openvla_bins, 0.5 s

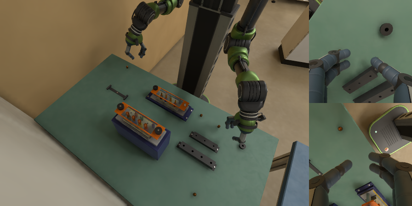R -103 -271 920, 2 53 85, 90 -37 21, 30, tips 0 -24 146, 12 23 147, -12 23 147. L 351 130 720, 1 50 87, 13 86 -49, 37, tips 0 27 145, 12 -26 147, -12 -26 147. Base. Camera 763, -2 -53 -85

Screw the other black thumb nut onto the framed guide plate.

128 128 128 128 128 128 61 128 128 128 128 128 128 128 128 128 163 164 137 128 116 112 75 128 128 128 128 128 128 128 128 128 128 128 128
